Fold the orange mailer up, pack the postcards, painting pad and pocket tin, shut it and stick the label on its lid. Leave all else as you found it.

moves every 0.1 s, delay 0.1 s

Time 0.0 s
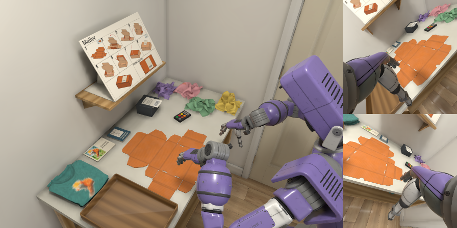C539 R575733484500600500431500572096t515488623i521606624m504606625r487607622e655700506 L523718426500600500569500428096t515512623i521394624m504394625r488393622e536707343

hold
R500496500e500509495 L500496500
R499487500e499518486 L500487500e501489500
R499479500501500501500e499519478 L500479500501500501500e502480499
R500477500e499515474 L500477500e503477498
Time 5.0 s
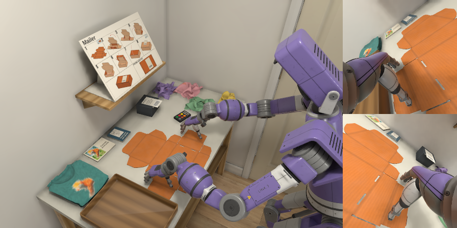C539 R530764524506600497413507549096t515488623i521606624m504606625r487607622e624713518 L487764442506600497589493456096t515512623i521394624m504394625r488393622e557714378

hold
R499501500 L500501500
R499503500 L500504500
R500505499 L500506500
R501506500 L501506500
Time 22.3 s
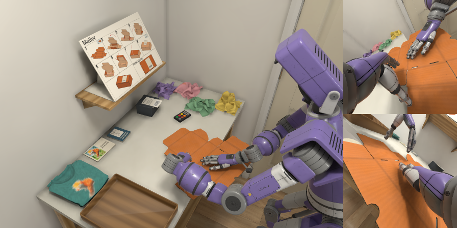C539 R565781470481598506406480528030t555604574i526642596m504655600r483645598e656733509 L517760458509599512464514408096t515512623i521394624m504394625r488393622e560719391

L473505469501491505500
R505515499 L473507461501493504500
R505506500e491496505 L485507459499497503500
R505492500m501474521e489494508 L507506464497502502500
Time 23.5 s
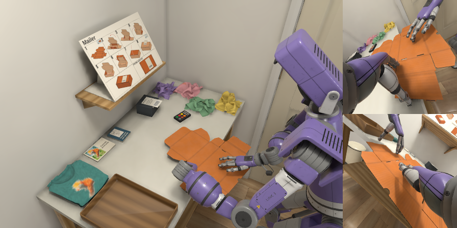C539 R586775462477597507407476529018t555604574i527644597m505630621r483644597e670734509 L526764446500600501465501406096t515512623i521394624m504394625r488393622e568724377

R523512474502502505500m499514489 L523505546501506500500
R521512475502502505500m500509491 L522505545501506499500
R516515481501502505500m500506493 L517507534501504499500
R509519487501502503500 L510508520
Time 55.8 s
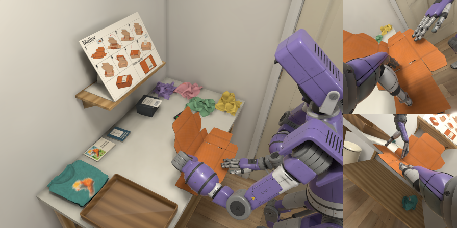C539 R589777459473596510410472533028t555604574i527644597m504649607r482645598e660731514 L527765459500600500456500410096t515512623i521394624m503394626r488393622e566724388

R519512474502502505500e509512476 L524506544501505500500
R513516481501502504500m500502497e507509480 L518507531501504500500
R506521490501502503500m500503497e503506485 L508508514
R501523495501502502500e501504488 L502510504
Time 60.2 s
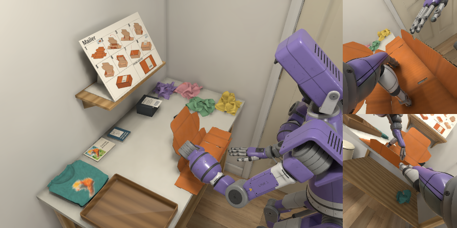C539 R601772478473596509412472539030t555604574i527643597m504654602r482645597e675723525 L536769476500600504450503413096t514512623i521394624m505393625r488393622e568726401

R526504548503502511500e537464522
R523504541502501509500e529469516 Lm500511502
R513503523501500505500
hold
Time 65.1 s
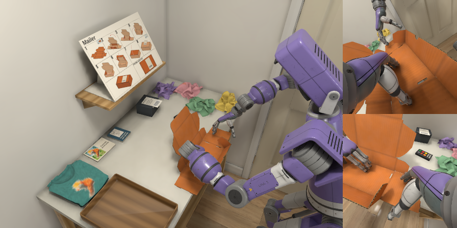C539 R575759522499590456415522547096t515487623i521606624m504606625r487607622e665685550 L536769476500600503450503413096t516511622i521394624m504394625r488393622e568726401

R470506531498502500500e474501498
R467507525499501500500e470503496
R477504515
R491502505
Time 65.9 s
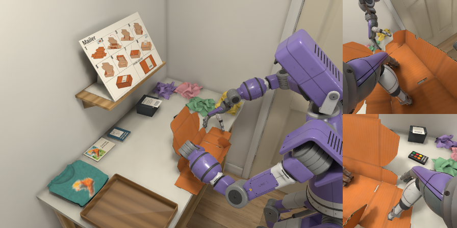C539 R563762535498588453416524548096t515487623i521606624m504606625r487607622e654686549 L536769476500600503450503413096t516511622i521394624m504394625r488393622e568726400

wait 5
R491501492
R485502484
R489502480501501500500
R500502481502502499500
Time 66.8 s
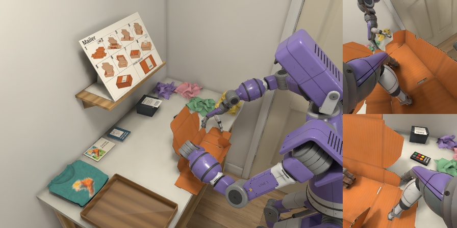C539 R560762531498588453416524548096t515487623i521606624m504606625r487607622e651687548 L536769476500600503450503413096t516511622i521394624m504394625r488393622e568726400

R511501480502503497500
R516499479502505496500
R516496479501506494500 Lm500508501
R512494477500507492500e498496500
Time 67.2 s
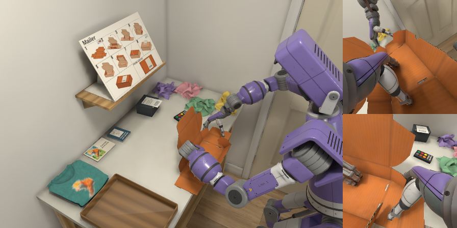C539 R563762523499589455419525553096t515487623i521606624m504606625r487607622e652687549 L536769476500600503450503413096t516511622i521394624m504394625r488393622e568726400

R505492476499507492500e490496499
R499492474498506493500e485498497
R494493474498506494500 Lm500507502
R490494475499507496500i500498501
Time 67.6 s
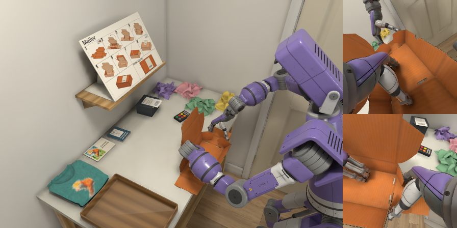C539 R566759513503589454428534561096t515488623i521607624m504606625r487607622e649686548 L536769476500600503450503413096t516511622i521394624m504394625r488393622e568726401

R486496476499507498500i501498501
R482498478499506499500
R478499484500504500500i501498501
R475500488500503500500
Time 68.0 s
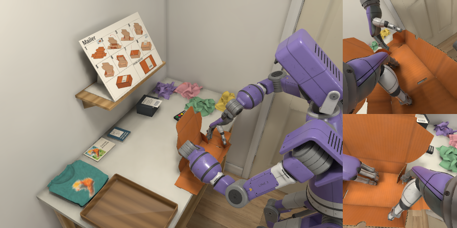C539 R561757504502588453436537567096t515487623i521606624m504606625r487607622e641688545 L536769476500600503450503414096t516511622i521394624m504394625r488393622e568726401

R475501495e477500490
R476501499i501500500e481498491
R484501502i501501500 Lm501507502
R496500502
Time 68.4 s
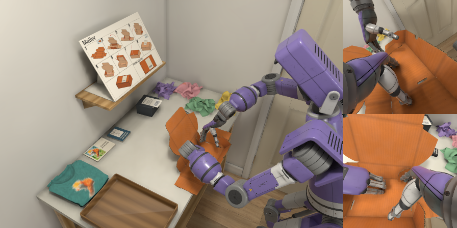C539 R551757500501588453438538569096t515487623i521604625m504606625r487607622e632689540 L536769476500600503450503414096t516511622i521394624m504394625r488393622e568726401

R512501503i501502499
R525500506500499500500i500502499
R531499511501496501500i500503499
R531499515503494502500i500505498
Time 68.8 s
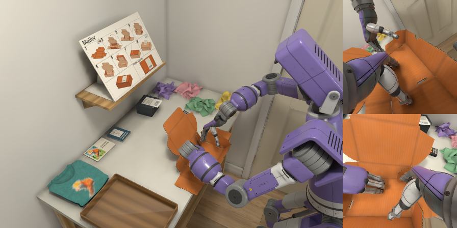C539 R555757502501588453437537569096t515487623i522602625m504606625r487607622e635688542 L536769476500600503450503413096t516511622i521394624m504394625r488393622e568726401

R531499521505491504500i500504499
R529498526507488505500e538488515
R530499528509486506500e540487513
R531500523509486507500e540490509
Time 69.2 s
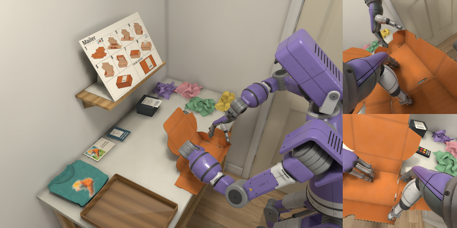C539 R568756510501591460427529562096t515487623i522606624m504606625r487607622e650685548 L536769476500600503450503413096t516511622i521394624m504394625r488393622e568726401

R535504515509486506500
R536508506510487506500
R539511501510487506500
R538510499510487506500
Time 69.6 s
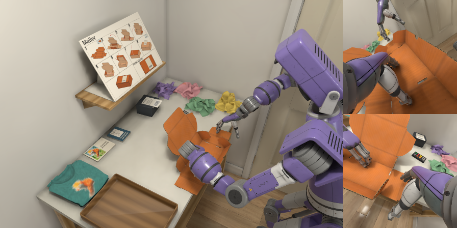C539 R582758518499596473414513549096t515487623i522606624m504606625r487607622e667683551 L536769476500600503450503413096t516511622i521394624m504394625r488393622e568726400

R539510499510487505500
R540511499510487505500
R540511500510487506500
R539510500510486506500 Lm500507502
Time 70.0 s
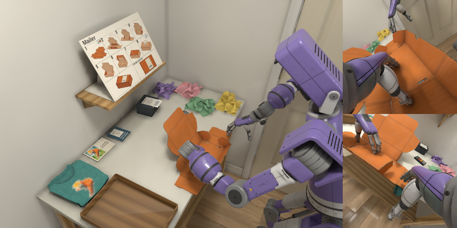C539 R599762518495599488406499533096t515487623i522606624m504606625r487607622e684682550 L536769476500600503450503413096t516511622i521394624m504394625r488393622e568726400

R539510499510486506500
R537510499509487505500
R523507500505492503500
R508503501502497501500
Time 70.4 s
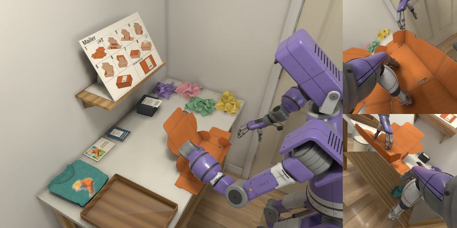C539 R615766518487599500402487513096t515487623i522606624m504606625r487607622e698677546 L536769476500600503450503413096t516511622i521394624m504394625r488393622e568726400

hold
Lm500507501
R499500500
hold
hold
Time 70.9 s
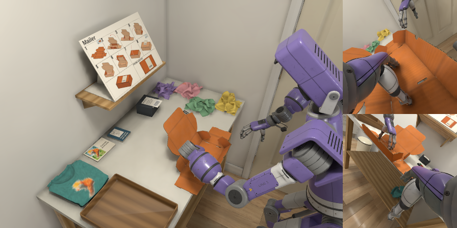C539 R617766518486599501401486510096t515487623i522606624m504606625r487607622e699677545 L536769476500600503450503414096t516511622i521394624m504394625r488393622e568726400

Rt516505502i500506497m500503500r500501500
Rt546537498i502516492m500512498r499508498
Rt558568481i504529481m500533489r498521491
Rt538588461i504526481m500534486r497525486 Lm501507502
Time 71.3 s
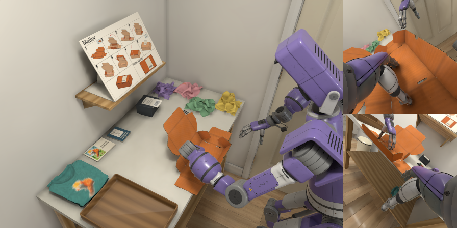C539 R617766518486599501402486510094t550508624i523618618m504616624r487612620e699677545 L536769476500600503450503414096t516511622i521394624m504394625r488393622e568726401

Rt497580455m500528483r496526481
hold
Rt482522487i501505495m500508492r498510490
Rt491508495i501504495
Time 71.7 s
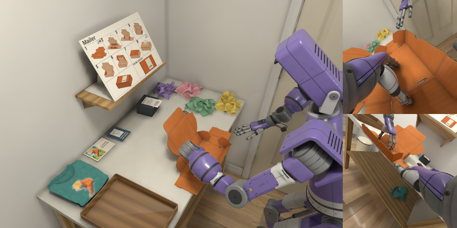C539 R617766518486599501402486510032t563598577i526639602m504650606r483642600e699677545 L536769476500600503450503413096t516511622i521394624m504394625r488393622e568726401

Rt494504499r500502498
Ri500502497
Rt498501500i500503497
Rt501500500
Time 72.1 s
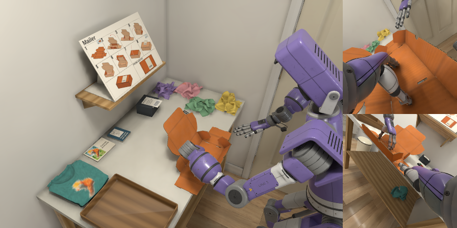C539 R617766518486599501402486510029t556604575i526641600m504653603r482645597e699677545 L536769476500600503450503413096t516511622i521394624m504394625r488393622e568726400

Ri500503497
Rt499500500i500502498
Rt499500500e503504497
hold
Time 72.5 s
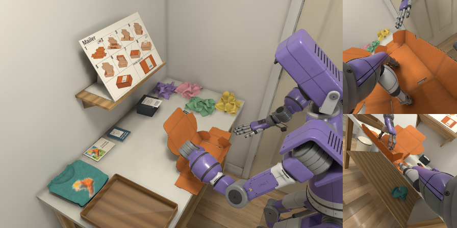C539 R617766518486599502402486510030t556604575i527645596m504653603r482645597e699677545 L536769476500600503450503413096t516511622i521394624m504394625r488393622e568726400

Re506503497
Ri500499500
Re505505496
Ri500499501 Lm500507502
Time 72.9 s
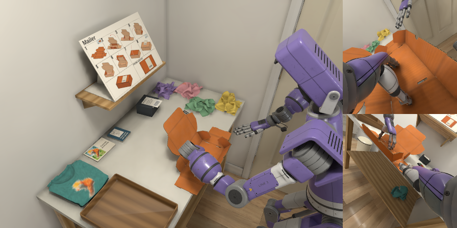C539 R617766518486599501401486510030t555604575i527644596m504653602r482645597e701678544 L536769476500600503450503413096t516511622i521394624m504394625r488393622e568726401

Re506505496
hold
Re505506495
Re508505495
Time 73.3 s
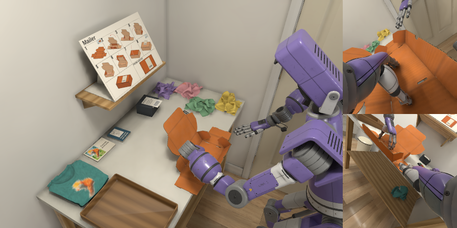C539 R617766518486599501401486510030t556604575i526644597m504653602r482645597e703680543 L536769476500600503450503413096t516511622i521394624m504394625r488393622e568726400

hold
Re506507494
Re508508493
Re509509492
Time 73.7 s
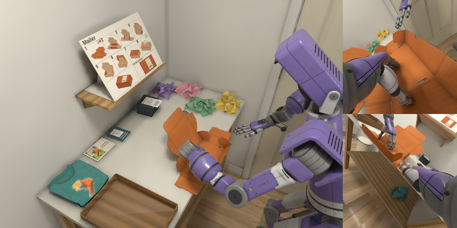C539 R617766518486599501401486510030t556604575i526644597m504653602r482645597e706682541 L536769476500600503450503413096t516511622i521394624m504394625r488393622e568726400

Re508510491
Re511510490
Re510511489
Re511513487
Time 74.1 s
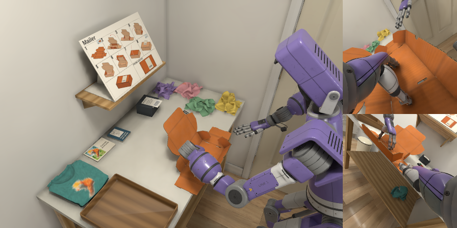C539 R617766518486599501401486510030t556604575i526644597m504653602r482645597e710686537 L536769476500600503450503414096t516511622i521394624m504394625r488393622e568726400

Re511515485
Re512516483
Re511517482
Re510517481
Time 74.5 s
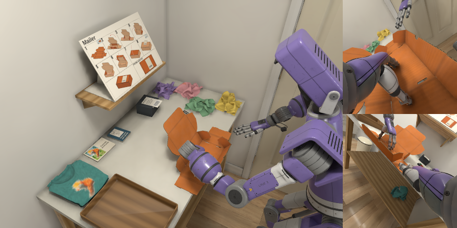C539 R617766518486599501401486510030t556604575i526644597m504653602r482645597e714692531 L536769476500600503450503414096t516511622i521394624m504394625r488393622e568726400

R499508500
R499520500e501519486
R499528500500501500500
R499529499 Lm501507501
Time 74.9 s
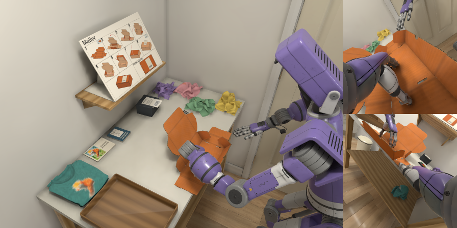C539 R617772518486599501401486510030t556604575i527644597m504653602r482645597e716699524 L536769476500600503450503414096t516511622i521394624m504394625r488393622e568726401

R497528499500502500500
R496527499500503500500
R490520503
R482509509
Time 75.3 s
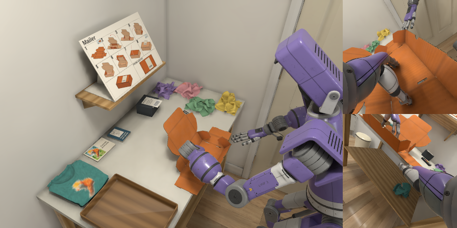C539 R616783517486599502402486513030t556604575i527644597m504653602r482645597e715708518 L536769476500600503450503413096t516511622i521394624m504394625r488393622e568726401

R478498512
R482491511
R488483509500498500500 Lm500507502
R493477509500495500500m500501499
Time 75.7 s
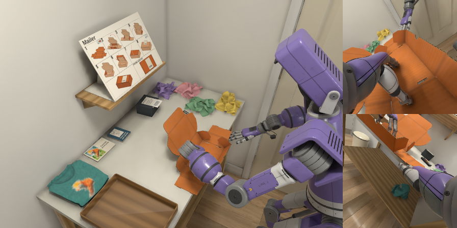C539 R608782522486599502402486513030t556604575i527644597m504653603r483645598e709711521 L536769476500600503450503413096t516511622i521394624m504394625r488393622e568726401

R493476511500491499500m500501498
R492479515500486497500
R490481517500483497500m500501498
R490482517500482497500
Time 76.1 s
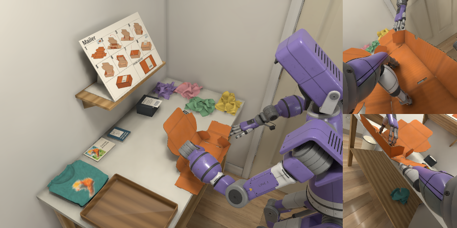C539 R606773527489599501401489497029t556604575i527642598m504652603r483645598e704701533 L536769476500600503450503413096t517511623i521394624m503394625r488393622e568726401

R489482516500482497500i499502498m500501500 Lm502507502
R489482516500482497500i499502497
R488483514500482498500
R488484512500481498500i500502497 Lm502507502
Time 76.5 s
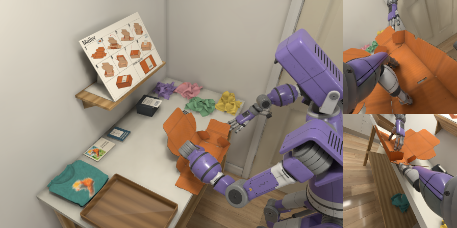C539 R602766533494600499404494471030t556604575i526643598m504654602r483645598e696691542 L536769476500600503450503413096t517511623i521394624m503394625r488393622e568726401

R485484509500481498500i500502498 Lt501497500
R481484506500482498500i501501499
R478484505501482498500i501501499
R477484504502482498500
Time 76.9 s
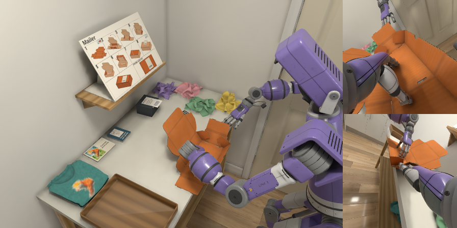C539 R595759537497600498415496447030t556604575i527643597m504654602r483645598e688694544 L536769476500600503450503413096t517511622i521394624m503393625r488393622e568726400

R476485502502482498500i500502498 Lm503507502
R476487499501483498500m500497503
R476489495500484499500 Lm503508502
R475491491500485499500m500499500
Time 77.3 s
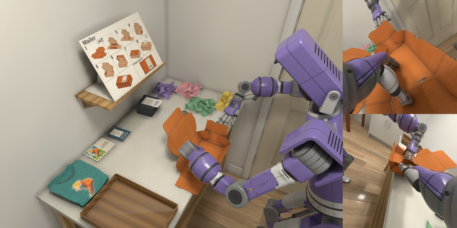C539 R586753537500600500432500427029t556604575i527644596m504651605r483645598e674698545 L535769476500600503451503413096t517511622i521394624m504393625r488393622e568726400

R476493487500488500500m500502498 Lt500497501
R480496484500493500500i500499501m500504495 Lm502508501
R494501494m500504495
R510506511501502500500m500504495
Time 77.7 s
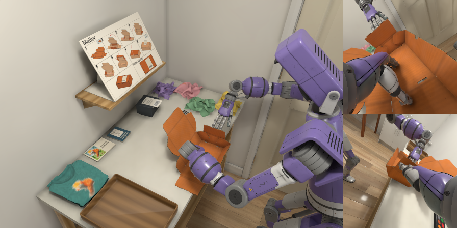C539 R577750532500600499444500417029t556604575i527644596m504651605r483645598e661700544 L536769476500600503451503413096t517511622i521394624m504394625r488393622e568726400

R521509525500505500500m500504495 Lt499497501
R524511528500506500500
R523508529500505500500e521492504
R523505531500504500500 Lm503507502
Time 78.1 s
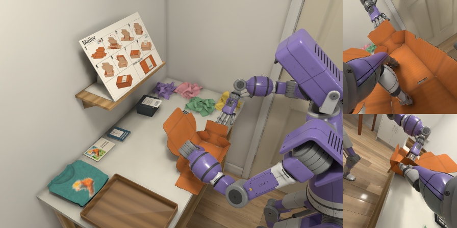C539 R586754541500600500438500421031t556604575i527644597m504655599r483645598e667700545 L536769476500600503451503413096t517512622i521394624m504394625r488393622e568726400

R522499534500503500500m500499502
R523493538
R516492529m500498502 Lt499497500
R507496514m500499501
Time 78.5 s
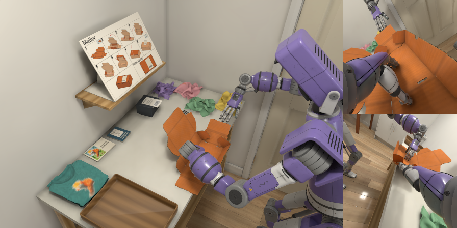C539 R596752556499600500436499423031t556604575i527644597m504654601r483645598e674696546 L536769476500600503451503413096t517511623i521394624m504394625r488393622e568726400

hold
Lt498497501
hold
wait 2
Rt504498501i500498503m500499501
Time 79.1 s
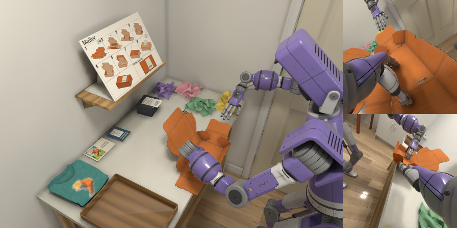C539 R596752558500600500436500423030t556604575i527644597m504654601r483645598e674695547 L536769476500600503451503413096t517511622i521394624m504394625r488393622e568726400

Rt520479513i498489512m500492508r500497503
Rt520450531i496476520m500477517r502488511 Lm502507502
Rt495423544i495468522m500468518r504475519
Rt451411536i497478513m500468513r504470518 Lt498497500m502506502
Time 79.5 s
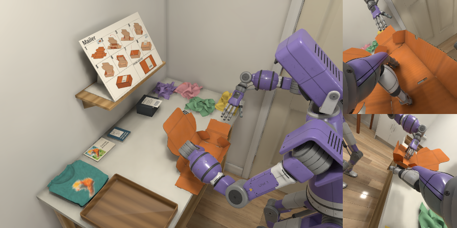C539 R596752558500600500436500423046t576570597i524626614m504637615r484636606e674695547 L536769476500600503451503413096t517511623i521394624m504394625r488393622e568726400

Rt443433517i498486507m500477507
Rt458463502m500487503r501487505 Lt497497500
Rt482485497 Lm502507501
hold
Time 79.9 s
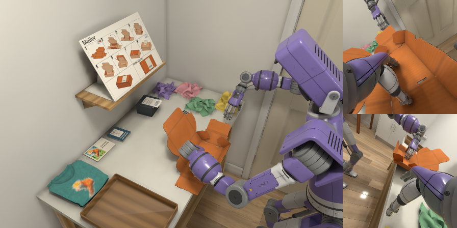C539 R596752557500600500436500423096t519491624i521607624m504608625r487609621e674695547 L536769476500600503451503413096t516511622i521394624m504393626r488393622e568726400

hold
hold
hold
R496479494t500505501i500495501m500494500r500494500
R492460486500501500500
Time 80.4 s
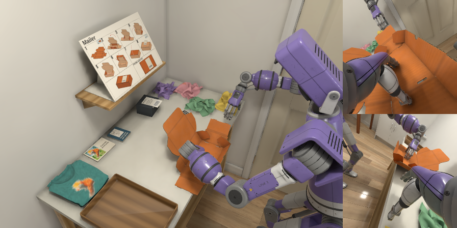C539 R596752557500600500436500423096t515488623i521606624m504607625r487607621e674695547 L536769476500600503451503413096t516511622i521394624m504393625r488393622e568726400

R489461479500506500500t500504501i500495501m500494500r500495500 Lt496497501
R488478474500511499500t500505501i500497501m500499500r500498500
R487489471499515500500t500502500i500498500m500498500e510493501
R486494470499518500500
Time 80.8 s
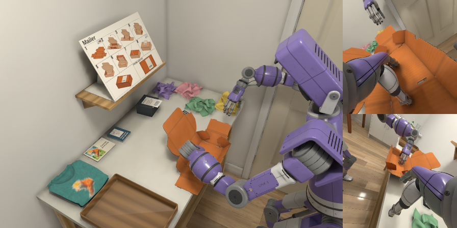C539 R592738548500600501428501431090t516495625i521599626m504600625r487601621e677691548 L536769476500600503451503413096t516511622i521394624m504394625r488393622e568726400

R486496469500519500500 Lt496496500
R486496468500520500500 Lm503506502
R487496469499519501500
R486496469499519501500
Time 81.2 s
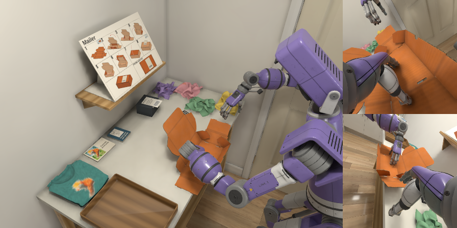C539 R586736535500600501412501453089t516495624i521599625m504599625r487600621e680689548 L536769476500600503451503413096t516510622i521394624m504393625r488393622e568726400

R486497468499519500500
R486498469500519500500
R486499470500519500500
R485501470500520500500 Lm502507502
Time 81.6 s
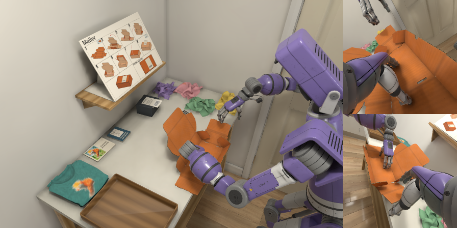C539 R581734522500600501402500479089t516495624i521599625m504599625r487600621e676693547 L536769476500600503451503413096t516510622i521394624m504393625r488393622e568726400

R485503470499520500500
R485505470499519500500
R484507470500519500500 Lt495497500
R484508471500519500500 Lm502508502
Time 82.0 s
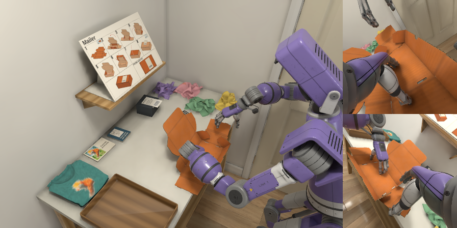C539 R575736509500600500400500508089t516495624i521599625m504599625r487600621e666702543 L536769476500600503451503413096t516510622i521394624m504393625r488393622e568726400

R483508470500519500500
R484509470500519500500e462522475
R484510472501519500500
R486514474501517500500
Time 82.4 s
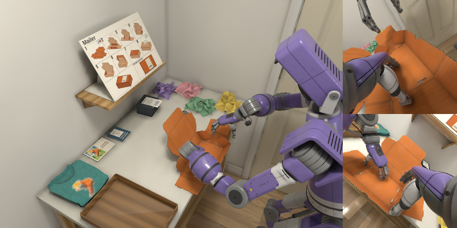C539 R568739497500600500406500535089t516495624i521599625m504599625r487600621e651712534 L536769476500600503451503413096t516511622i521394624m504393625r488393622e568726400

R490525483500511500500
R495536491500506500500
R498543497
R498544500e512509495
